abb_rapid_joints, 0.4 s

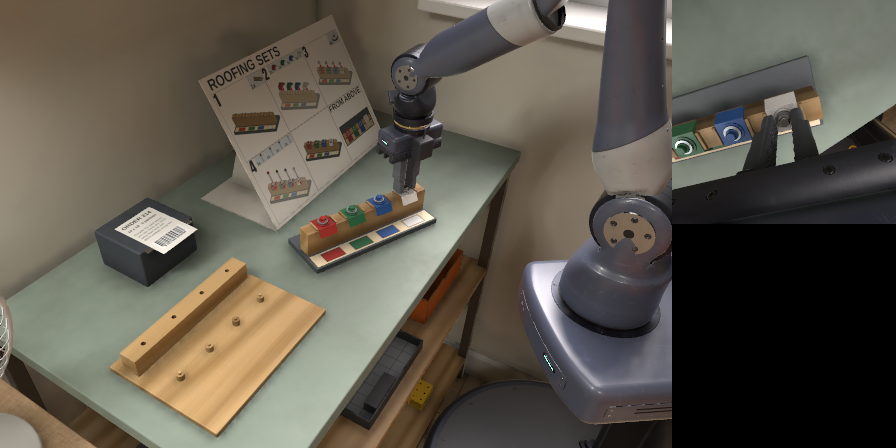R joints 42 25 102 -1 51 21, 344 -258 82, 1 -3 -100, -88 -48 1, 18. Torso joints 455. Base. Camera 554 616 672, -8 -79 -61, -100 9 1
MoveAbsJ [41.8,25.3,101.9,-1.3,51.5,20.5], vmax, fine, tool0;
g_MoveTo 17.7;
Set_torso [454.9];
Set_base [0.0,0.0,0.0];

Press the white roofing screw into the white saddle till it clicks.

MoveAbsJ [40.7,19.7,98.3,-0.8,61.0,21.1], vmax, fine, tool0;
g_MoveTo 56.1;
